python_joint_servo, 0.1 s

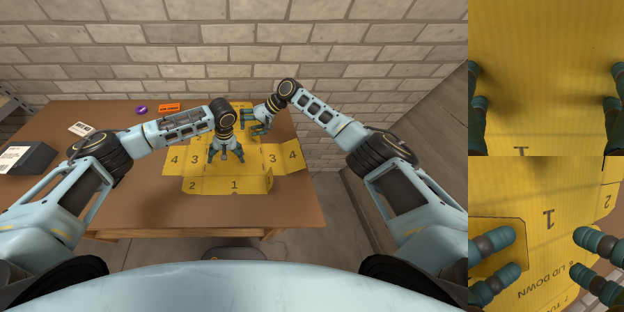R joints 68 24 -67 60 99 -72 -64, 586 -49 930, -1 61 -79, -1 79 61, 43, tips 19 -31 115, 19 28 112, -19 28 112, -19 -30 114. L joints 69 18 -80 85 70 -91 -25, 479 32 885, 0 0 -100, -1 100 0, 112, tips 19 65 131, 19 -67 131, -19 -66 131, -19 66 131. Torso joints 713. Base. Head 0 55. Camera 124 0 1402, 57 0 -82, 0 -100 0
right.servo_j([1.179, 0.416, -1.167, 1.047, 1.732, -1.263, -1.121])
right.gripper.move(0.043)
right.move_thumb(0.019, -0.031, 0.115)
right.move_index(0.019, 0.028, 0.112)
right.move_middle(-0.019, 0.028, 0.112)
right.move_ring(-0.019, -0.030, 0.114)
left.servo_j([1.208, 0.318, -1.402, 1.481, 1.220, -1.587, -0.433])
left.gripper.move(0.112)
left.move_thumb(0.019, 0.065, 0.131)
left.move_index(0.019, -0.067, 0.131)
left.move_middle(-0.019, -0.066, 0.131)
left.move_ring(-0.019, 0.066, 0.131)
torso.move(0.713)
base.move(0.000, 0.000, 0.000)
head.move(-0.002, 0.963)

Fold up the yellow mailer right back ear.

right.servo_j([1.155, 0.367, -1.175, 0.994, 1.716, -1.227, -1.144])
right.move_thumb(0.019, -0.033, 0.115)
right.move_index(0.019, 0.029, 0.112)
right.move_middle(-0.019, 0.029, 0.112)
right.move_ring(-0.019, -0.029, 0.113)
left.servo_j([1.200, 0.313, -1.409, 1.469, 1.215, -1.574, -0.443])
left.gripper.move(0.101)
left.move_thumb(0.019, 0.063, 0.132)
left.move_index(0.019, -0.064, 0.132)
left.move_ring(-0.019, 0.061, 0.133)
head.move(-0.005, 0.962)
